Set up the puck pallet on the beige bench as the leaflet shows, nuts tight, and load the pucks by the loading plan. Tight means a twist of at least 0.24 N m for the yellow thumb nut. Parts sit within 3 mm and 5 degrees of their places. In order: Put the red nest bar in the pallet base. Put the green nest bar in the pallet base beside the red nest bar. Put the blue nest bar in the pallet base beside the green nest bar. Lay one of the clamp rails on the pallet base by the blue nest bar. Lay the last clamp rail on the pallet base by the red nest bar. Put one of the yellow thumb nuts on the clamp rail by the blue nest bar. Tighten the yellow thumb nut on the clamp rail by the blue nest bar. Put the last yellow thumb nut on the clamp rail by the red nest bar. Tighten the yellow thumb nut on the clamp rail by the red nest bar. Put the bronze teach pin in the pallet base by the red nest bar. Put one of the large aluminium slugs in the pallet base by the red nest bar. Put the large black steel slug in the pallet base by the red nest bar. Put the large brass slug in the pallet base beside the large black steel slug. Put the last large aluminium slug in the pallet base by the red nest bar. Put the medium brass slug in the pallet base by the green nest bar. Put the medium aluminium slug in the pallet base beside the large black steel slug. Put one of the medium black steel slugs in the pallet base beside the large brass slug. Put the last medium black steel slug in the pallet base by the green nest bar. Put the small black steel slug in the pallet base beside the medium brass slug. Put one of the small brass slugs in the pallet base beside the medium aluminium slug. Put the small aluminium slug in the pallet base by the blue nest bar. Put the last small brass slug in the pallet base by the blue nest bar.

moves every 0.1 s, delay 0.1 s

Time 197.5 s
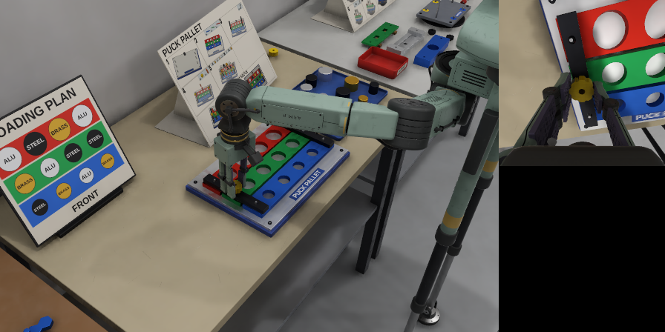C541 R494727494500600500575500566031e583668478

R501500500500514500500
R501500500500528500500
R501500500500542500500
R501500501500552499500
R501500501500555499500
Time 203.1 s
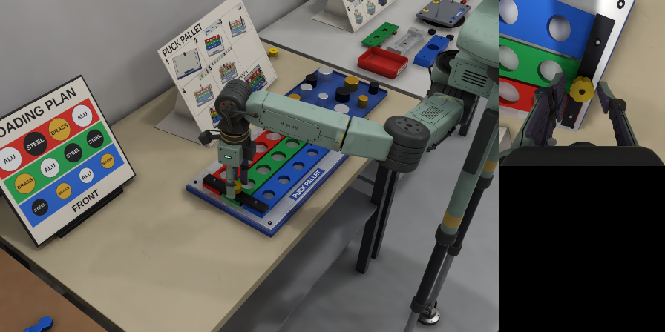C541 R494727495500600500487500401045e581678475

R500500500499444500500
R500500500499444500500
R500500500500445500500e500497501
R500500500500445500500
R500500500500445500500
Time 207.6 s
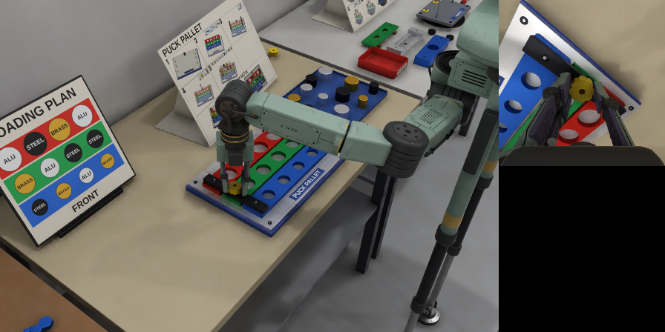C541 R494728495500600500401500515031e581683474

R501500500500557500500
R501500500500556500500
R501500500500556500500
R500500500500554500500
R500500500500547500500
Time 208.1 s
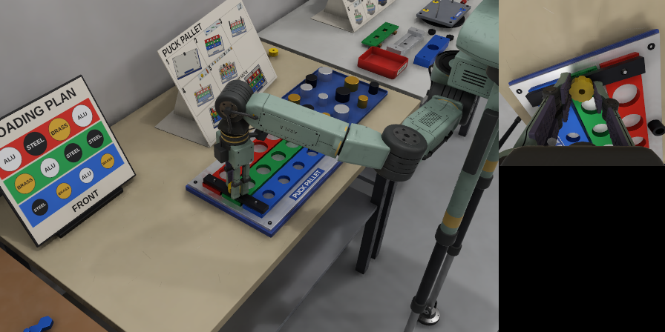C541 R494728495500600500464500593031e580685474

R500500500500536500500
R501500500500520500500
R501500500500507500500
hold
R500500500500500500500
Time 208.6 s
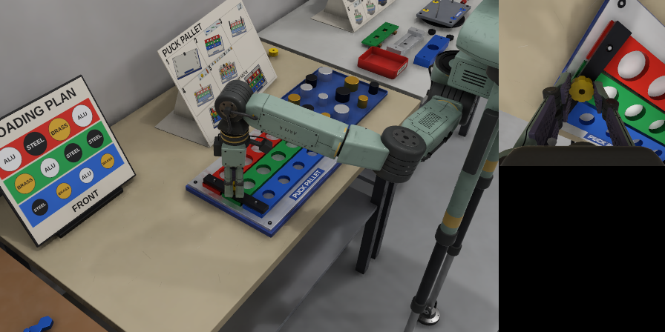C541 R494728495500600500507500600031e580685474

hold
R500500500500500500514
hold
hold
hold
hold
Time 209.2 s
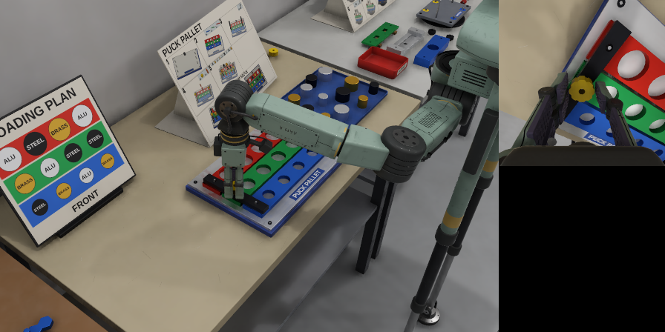C541 R494728495500600500507500600045e580685474

hold
R500500500500498500500
R500500500500487500500
R500500500500474500500
R500500500500462500500
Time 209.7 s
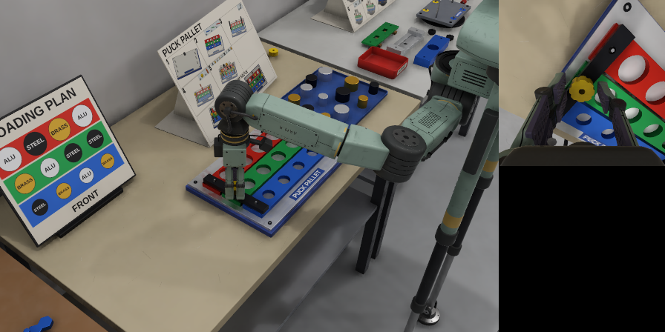C541 R494728494500600500487500599045e580685474

R500500500500453500500
R500500500500449500500e500500500
R501500500500448500500
R500500500500448500500
R500499500500449500500
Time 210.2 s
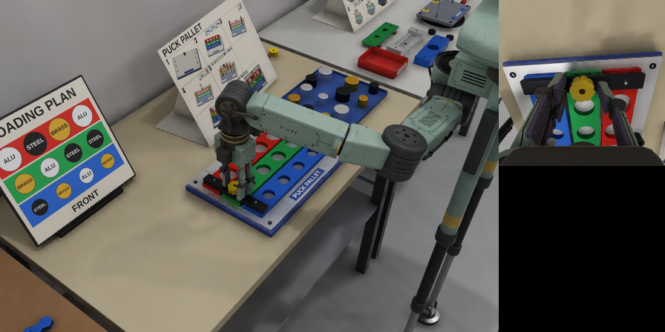C541 R494728495500600500413500550045e580684474

R500500500500448500500
R500500500500449500500
R500500500500449500500
R500500500500449500500
R500500500500448500500
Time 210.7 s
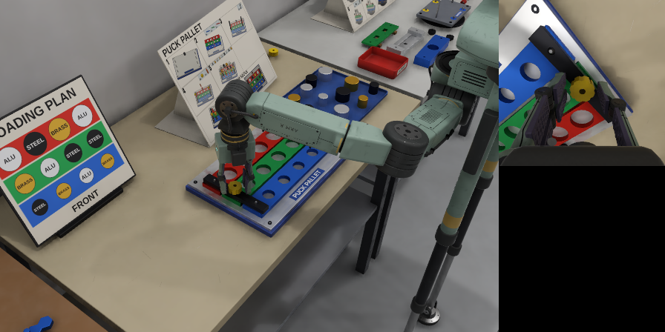C541 R494728495500600500414500449045e581681474

R500500500500448500500
R500500500500449500500
R500500500500448500500
R500500500500449500500
R500500500500448500500
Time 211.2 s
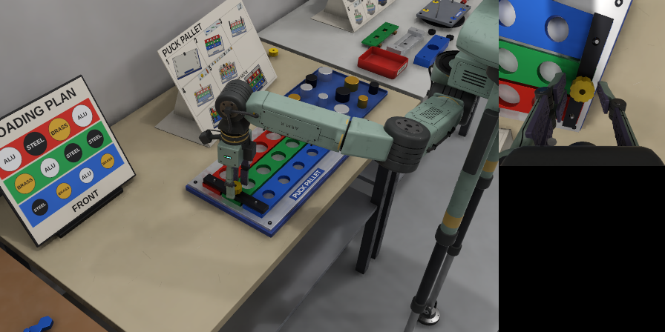C541 R494728495500600500493500400045e581678475

R500500500500449500500e501497500
R500500500500451500500
R500500500500457500500
R500500500500466500500
R500500500500481500500
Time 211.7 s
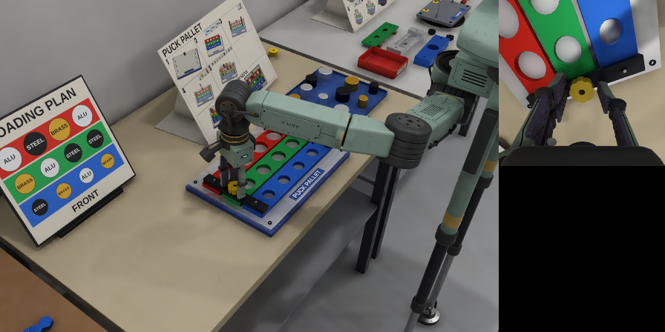C541 R494728495500600500562500421045e582676475

R500500500500494500500
hold
hold
R500500500500500500476
hold
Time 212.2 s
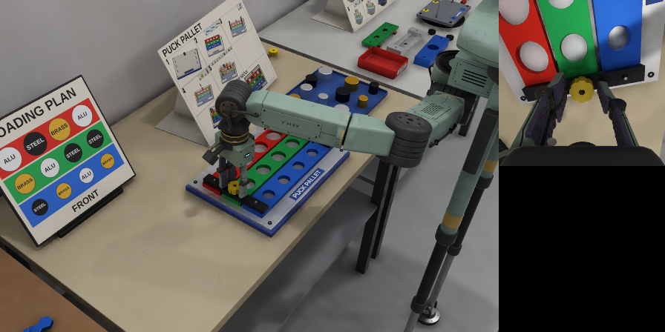C541 R494728495500600500566500425044e582676475

hold
hold
hold
hold
hold
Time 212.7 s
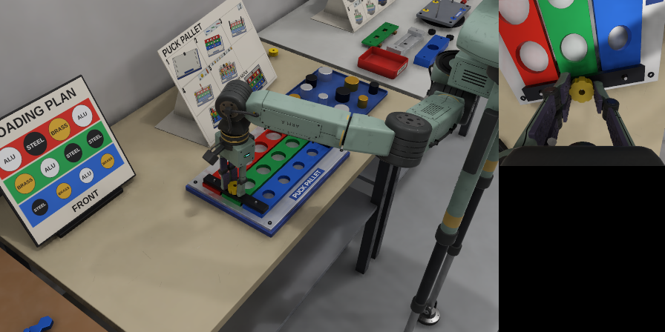C541 R494728495500600500566500425031e582676475

hold
R500500500500503500500
R500500500500513500500
R500500500500525500500
R500500500500537500500
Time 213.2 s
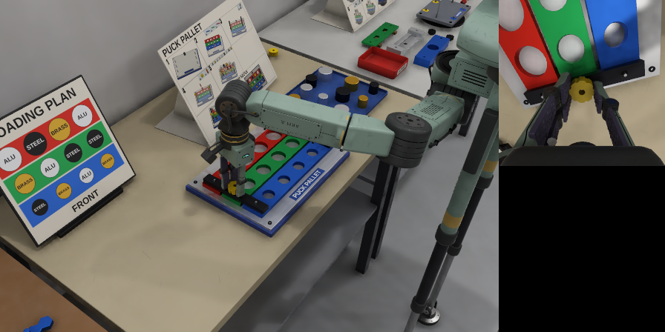C541 R494728495500600500551500414031e581677475

R500500500500546500500
R500500500500549500500
R500500500500550500500
R500500500500550500500
R500500500500550500500
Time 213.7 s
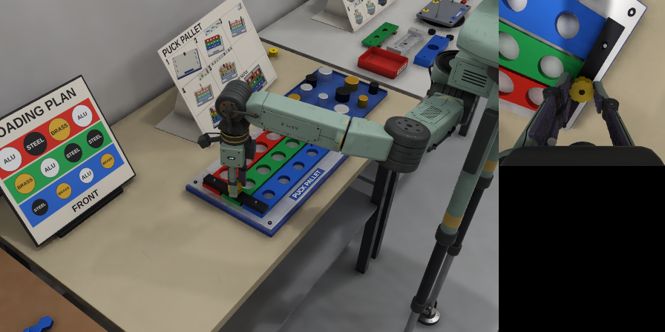C541 R494728494500600500464500407031e581679474

R500500500500550500500
R500500500500550500500
R500500500500549500500
R500500501500550500500
R500500501500551500500
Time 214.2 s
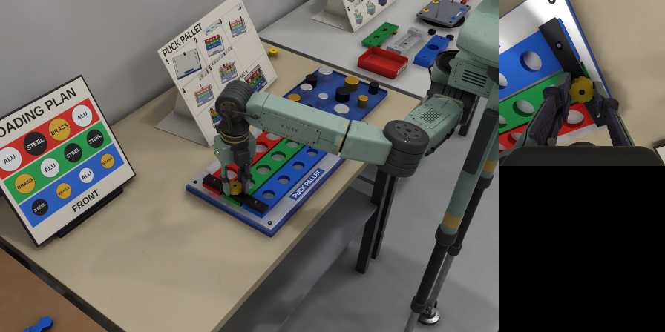C541 R494728494500600500404500473031e581682474

R501500501500550500500
R501500501500549500500
R501500501500549500500
R501500501500542500500
R501500501500534500500
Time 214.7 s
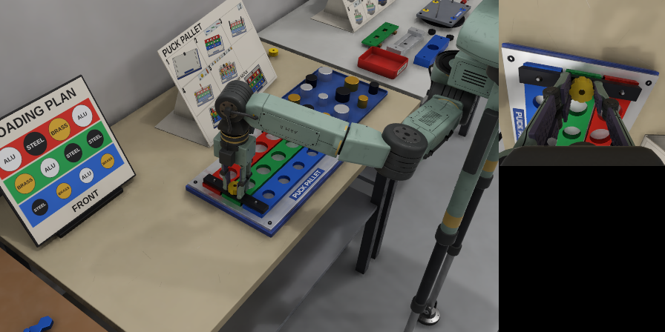C541 R494728494500600500422500562031e580684474

R501500501500529500500
R501500501500526500500
R501500501500523500500
R501500501500518500500
R501500500500511500500
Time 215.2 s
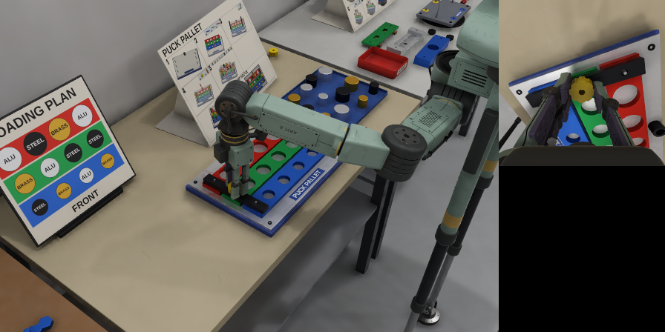C541 R494728494500600500451500587031e580684474

hold
hold
R501500501500507499500
R501500501500511499500
R501500500500508500500
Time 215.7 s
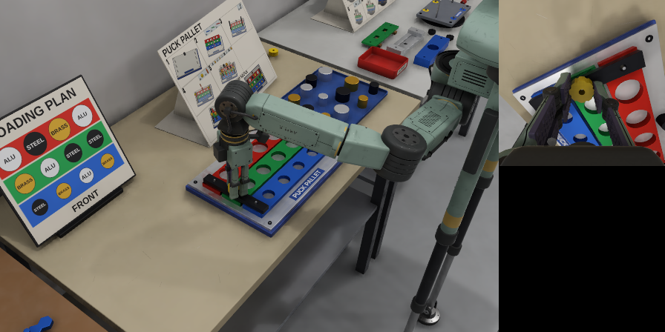C541 R494728494500600500458500591031e580684474

hold
hold
R501500500500502500514
hold
hold
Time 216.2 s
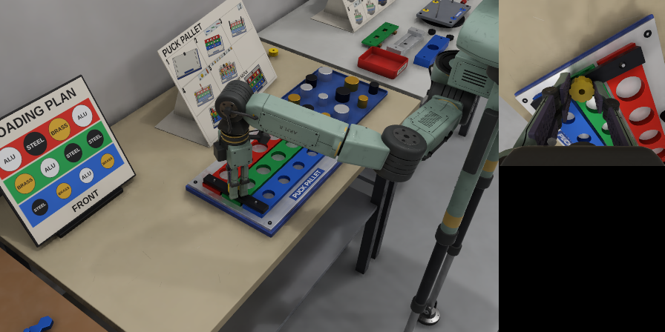C541 R494728495500600500461500592038e580684474

hold
hold
hold
R500494500
R500485500e501485503
R503478507500499500504e502478504
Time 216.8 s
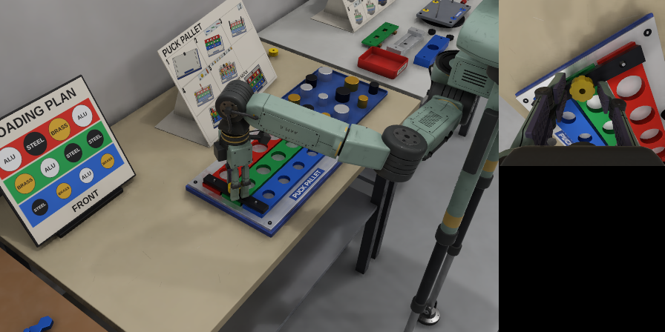C541 R494726494500600500461500592045e580682474

R509476517500496500500
R516481529500492500500
R521490539500489500500
R524497545500488499500
R525500549501487499500
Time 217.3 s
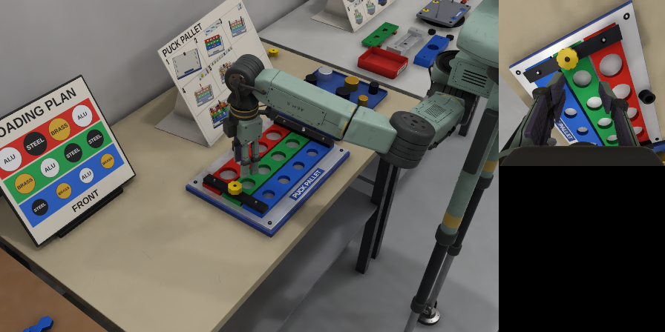C541 R501717509500600499450500586049e583675474

R523501549501487500500
R523500550501487500500
R522500550500487499500
R522500549501487499500
R521500549501486500500
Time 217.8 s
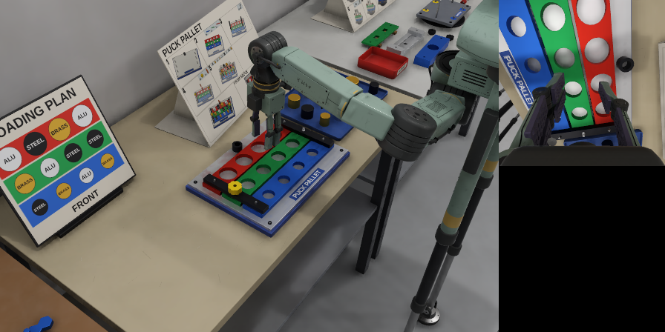C541 R514717535500600499430501572049e581670478

R520500549501486500500e488486516
R519500552501486499500e485484521
R518500551500485499500e483488522
R518500552500485500500e476501523
R516500551501485500500e475503525
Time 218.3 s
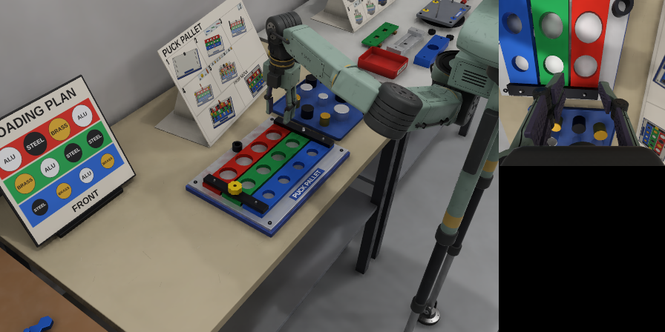C541 R525717563500600499413501550049e571665489

R514501551501485500500e474504529
R514500552501484500500e473504533
R513500552501484500500e477498536
R511499553501483500500e477500540
R510500553500483500500e476505543
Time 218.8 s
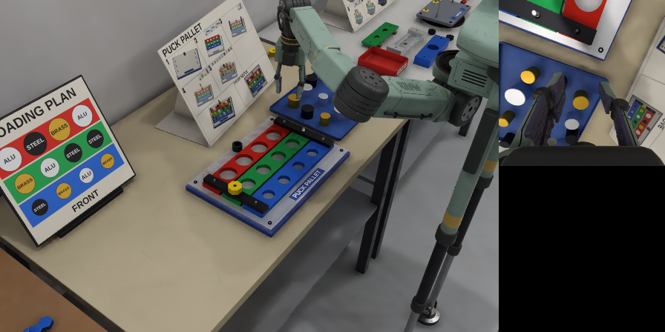C541 R532717591500600500403500523049e558665508

R508500552500483500500e481501544
R507500554501482500500
R505500553501482501500e487501547
R503500553500482501500e486509550
R501501553500482500500
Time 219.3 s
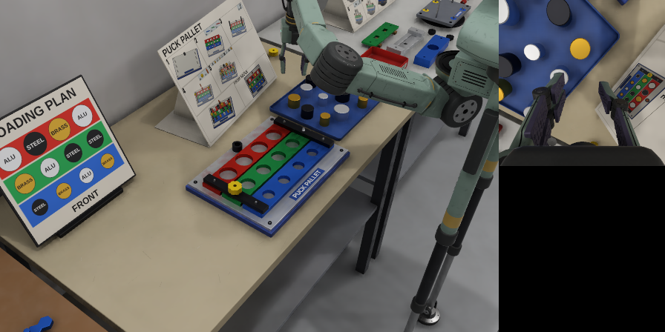C541 R536717622500600499401500487049e549667534

R499500552501481500500
R497499551501481501500
R495500549501482501500
R493500548501482501500
R490500546500482501500
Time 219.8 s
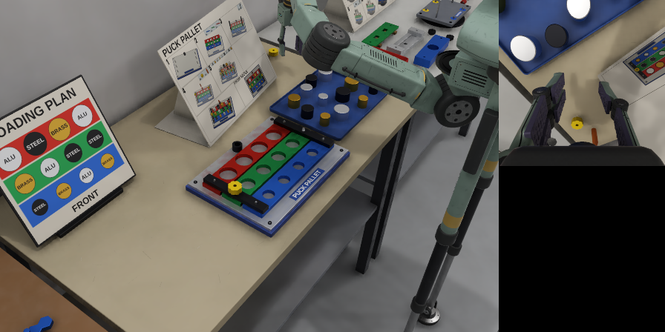C541 R535717647501600499410501457049e549667562

R488500547500481501500
R486503545501481501500
R484506545501482501500
R484514539501484501500
R485524533501486501500
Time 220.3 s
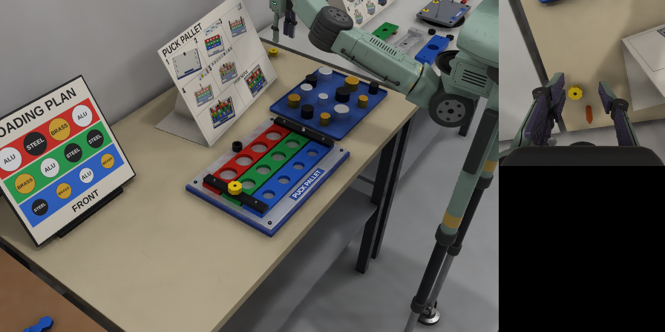C541 R528719672501600499430500428049e558673591

R487527522501490501500
R492524511
R496517503
R498507499500500501500
R499501499
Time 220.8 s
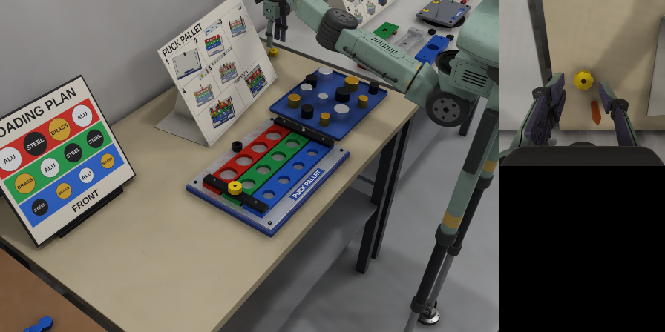C541 R524731680501600500439500421049e562679599

hold
hold
R499500500501496501500
R499500500501492501500
R499501500500489500500
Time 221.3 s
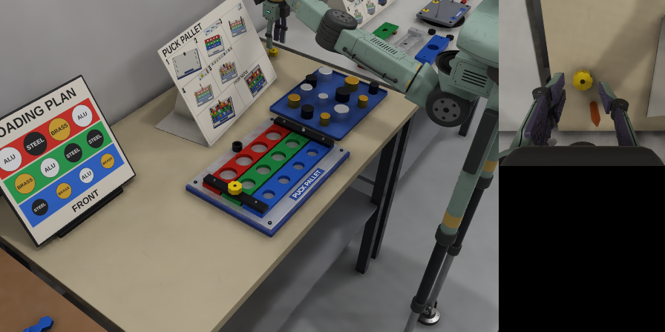C541 R524731680500600500442500418049e561679598

R499504500500487499500
R499513500500489500500
R499521500500493500500
R500521500
R500515500500499500472
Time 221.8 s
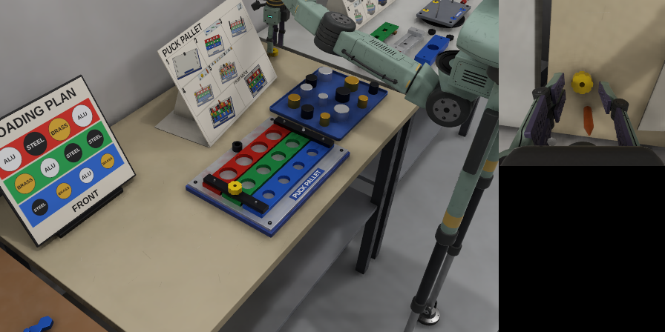C541 R524737680500600500458500409049e560682597

R500507500
hold
R500500500
hold
hold
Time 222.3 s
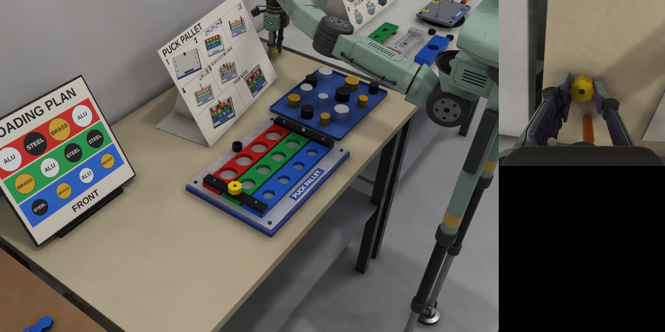C541 R523740680500600500458500409031e559683597

hold
hold
R500498500
R500490499
R502480497
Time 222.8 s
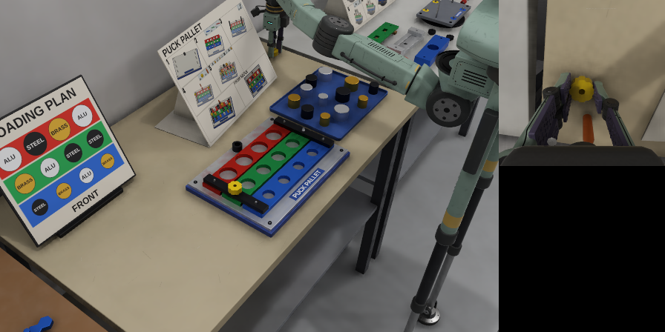C541 R523739680500600500458500409031e560682597

R505472487e495478484
R508468476e488474470
R511472464e483474455
R515480456
R516487450
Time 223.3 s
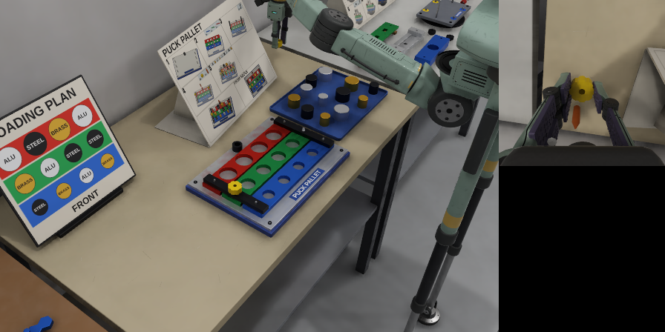C541 R528725668499600501458500409031e553669578

R516491448e486491444
R515495449e488499446
R514498448e491501447
R512500450499494499500e493507451
R511500454499488499500e496507455
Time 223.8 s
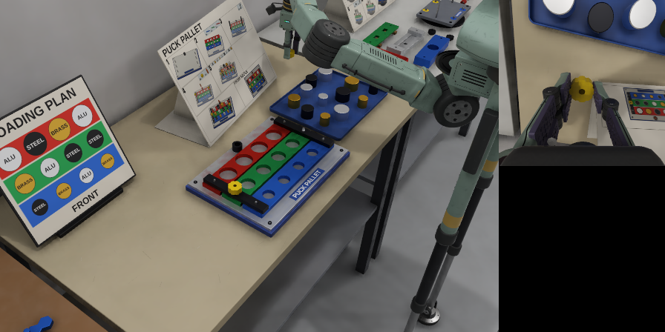C541 R536721641499600501459500409031e548667548

R509500459499483499500
R508500462499479499500
R507500464500478499500e506498465
R506501465500477499500e503508466
R505501464499477499500e504509466
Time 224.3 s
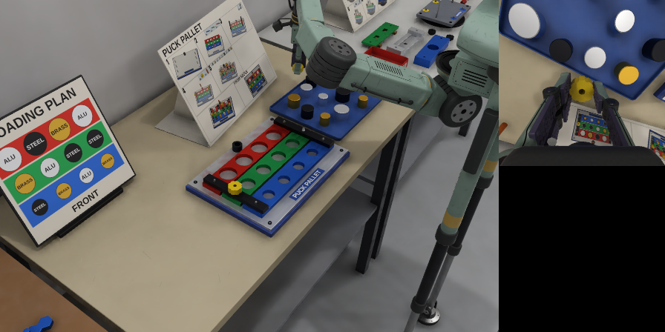C541 R541722618499600501498501400031e550668527

R504500466499478499500
R504500466500477499500
R504499467500478500500
R503500467499478500500
R502500468499478499500e512504472
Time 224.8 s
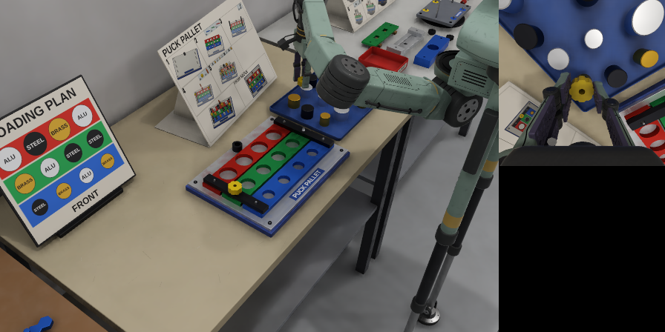C541 R543722599499600500539500408031e557666510

R501500469500478499500e509513472
R501500469500477500500e512509472
R500500470499478500500e517498474
R500500470499478499500e519496475
R499500470500478499500
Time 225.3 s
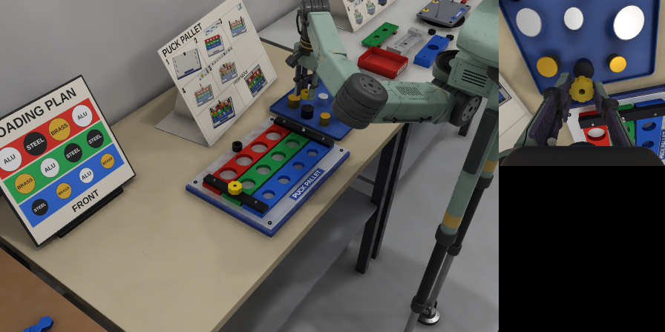C541 R544722584500600500570500429031e565668495

R498500471500478500500
R498500471499477500500
R497500472499478500500
R496500473500478500500
R495500473500478500500
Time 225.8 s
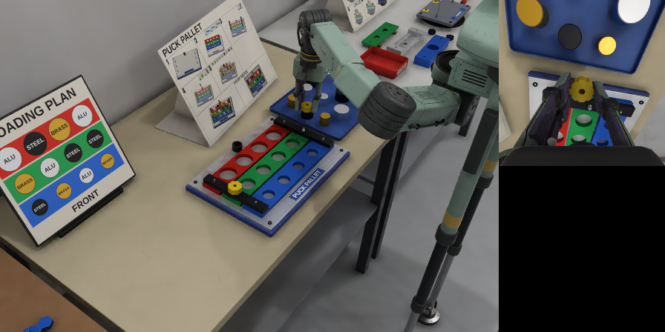C541 R542722567500600500595500468031e577665483

R496501475500480500500
R496502478499482500500
R497504484499487500500
R498506491500492500500
R499505496500496500500
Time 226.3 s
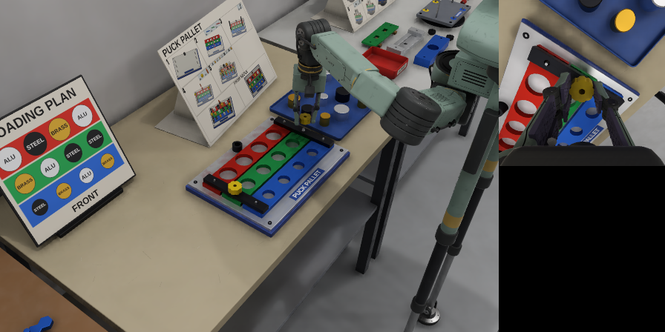C541 R541723557500600500600500495031e584664478

hold
hold
hold
R499503500
R499506499
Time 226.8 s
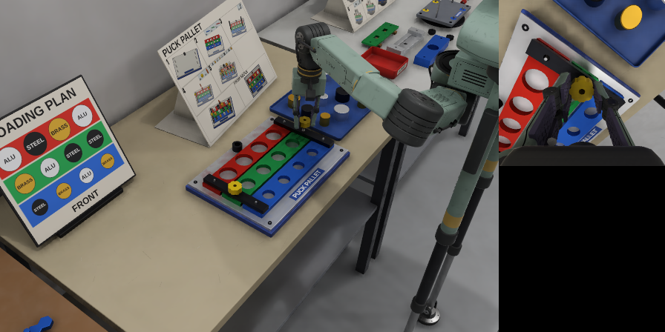C541 R540724557500600500600500497031e584664478

R500508500e498507498
R500507500
R500504500
hold
hold
R500502500500514500500
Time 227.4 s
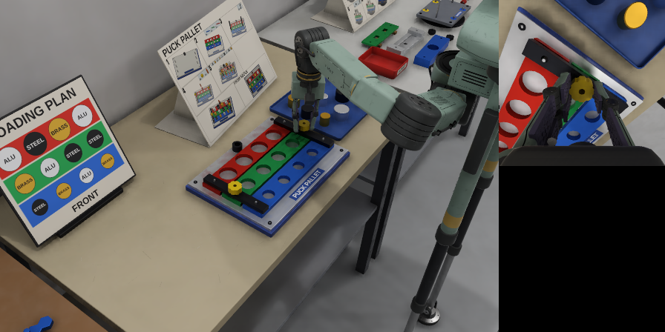C541 R540727557500600500600500497031e584666477

R500502500500529500500
R500502500500542500500
R500502500500551500500
R500502500500555500500e491526497
R500502500500556500500
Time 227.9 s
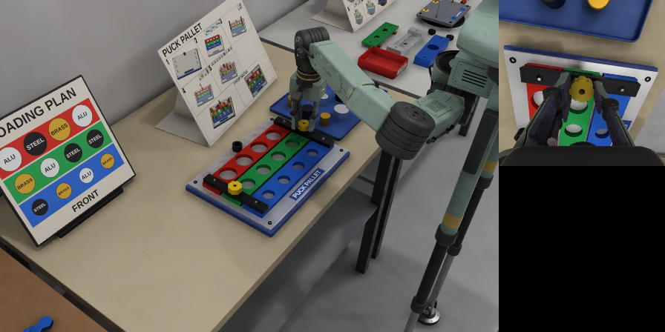C541 R540727557500600500576500435031e580675476

R500502500500557500500
R500502500500558500500e498506500
R500502500500556500500
R500502500500557500500e500501500
R500502501500556500500e500498501
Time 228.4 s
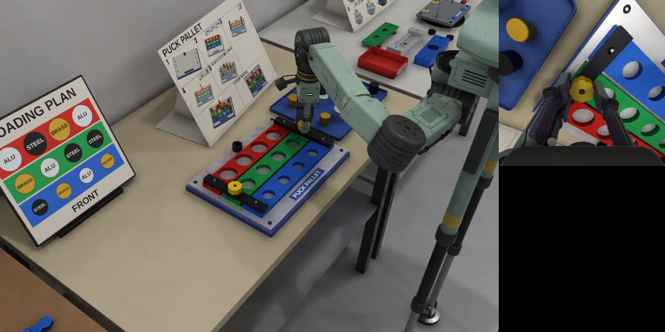C541 R540727557500600500483500401031e578681476

R500502501500557500500e499501501
R500502501500556500500e500500500
R500502501500556500500
R500502501500557500500e501497500
R500502501500556500500
